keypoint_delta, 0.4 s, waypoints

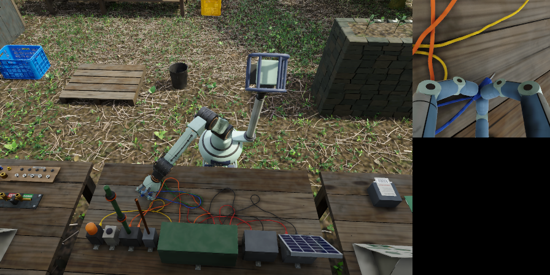R -342 1319 781, -51 85 -12, -61 -26 75, 8, tips 0 -14 132, 7 4 129, -11 8 133. Base. Camera 1359, 0 74 67, 100 0 0

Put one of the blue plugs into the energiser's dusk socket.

R518470495497496495504500480t500505497i498499499m506495495 B500500500
